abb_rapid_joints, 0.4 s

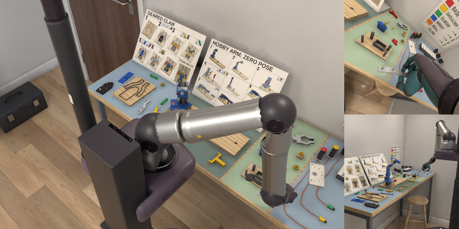R joints 60 66 -1 105 -73 -34 15, 356 -313 69, 0 0 -100, 100 0 0, 3, tips 18 34 106, 18 58 108, 6 45 63, -10 43 56, -22 41 51. Torso joints 863. Base. Camera -387 -517 1248, 50 49 -72, 68 -73 -3
MoveAbsJ [59.9,65.7,-1.2,105.2,-72.7,-34.4,15.4], vmax, fine, tool0;
g_MoveTo 3.2;
Set_thumb [17.7,33.5,106.2];
Set_index [18.5,58.5,107.8];
Set_middle [6.5,44.9,62.8];
Set_ring [-10.0,43.0,55.8];
Set_little [-21.8,41.3,50.8];
Set_torso [862.7];
Set_base [0.0,0.0,0.0];

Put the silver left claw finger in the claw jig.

MoveAbsJ [59.7,65.6,-1.2,105.6,-72.1,-34.4,14.9], vmax, fine, tool0;
g_MoveTo 0.0;
Set_thumb [17.7,36.3,104.1];
Set_index [19.3,53.6,105.4];
Set_middle [6.5,44.9,62.7];
Set_ring [-10.1,43.2,55.7];
Set_little [-21.1,40.4,51.5];
Set_base [0.0,25.3,0.0];
